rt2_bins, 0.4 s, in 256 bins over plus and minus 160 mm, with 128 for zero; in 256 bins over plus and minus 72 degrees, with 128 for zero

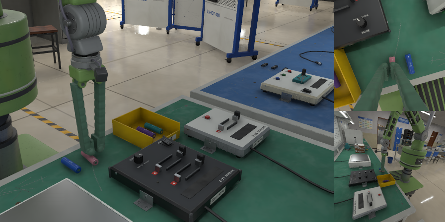R 94 -488 42, 0 0 -100, -99 17 0, 2. Camera -384 -1121 519, 70 57 -44, 64 -77 3

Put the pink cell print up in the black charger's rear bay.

0 127 130 131 128 128 102 209
